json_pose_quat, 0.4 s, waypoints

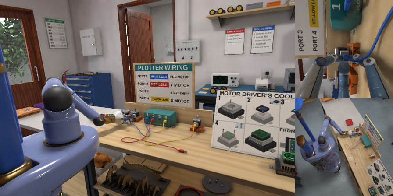R 634 75 50, 95 -27 -16, -2 46 -89, 15, tips 0 -10 142, 11 12 144, 18 -10 95. Base. Camera -379 -693 485, 83 51 -24, 51 -86 -6
{"arm": {"position": [0.634, 0.075, 0.050], "rotation": [0.496, -0.312, 0.695, -0.417], "gripper": 0.015, "thumb": [0.000, -0.010, 0.142], "index": [0.011, 0.012, 0.144], "middle": [0.018, -0.010, 0.095]}, "base": [0.000, 0.000, 0.000]}

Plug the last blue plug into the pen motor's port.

{"arm": {"position": [0.620, 0.070, 0.050], "rotation": [0.497, -0.312, 0.695, -0.417], "gripper": 0.000, "thumb": [0.000, -0.008, 0.142], "index": [0.006, 0.007, 0.141]}}
